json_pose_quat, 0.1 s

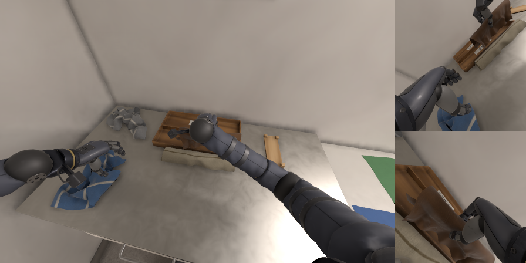R 588 -92 1001, 23 -24 -94, 97 -7 25, 24, tips 19 14 126, 17 54 126, 4 52 128, -13 49 121, -28 49 109. L 457 260 1013, 15 -9 -98, -85 49 -18, 69, tips 15 -5 125, 21 -89 126, 4 -89 125, -13 -89 122, -27 -90 109. Base. Head -6 46. Camera 131 -8 1481, 69 -7 -72, -10 -100 0
{"right": {"position": [0.588, -0.092, 1.001], "rotation": [0.169, 0.731, 0.661, 0.002], "gripper": 0.024, "thumb": [0.019, 0.014, 0.126], "index": [0.017, 0.054, 0.126], "middle": [0.004, 0.052, 0.128], "ring": [-0.013, 0.049, 0.121], "little": [-0.028, 0.049, 0.109]}, "left": {"position": [0.457, 0.260, 1.013], "rotation": [0.045, -0.497, 0.863, -0.076], "gripper": 0.069, "thumb": [0.015, -0.005, 0.125], "index": [0.021, -0.089, 0.126], "middle": [0.004, -0.089, 0.125], "ring": [-0.013, -0.089, 0.122], "little": [-0.027, -0.090, 0.109]}, "base": [0.000, 0.000, 0.000], "head": [-0.099, 0.801]}

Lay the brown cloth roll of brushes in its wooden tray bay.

{"right": {"position": [0.613, -0.088, 1.000], "rotation": [0.200, 0.740, 0.641, 0.021], "gripper": 0.010, "thumb": [0.017, 0.050, 0.118], "index": [0.019, 0.035, 0.120], "middle": [0.005, 0.041, 0.122], "ring": [-0.012, 0.048, 0.121]}, "left": {"index": [0.021, -0.089, 0.125], "little": [-0.027, -0.091, 0.109]}, "head": [-0.100, 0.803]}
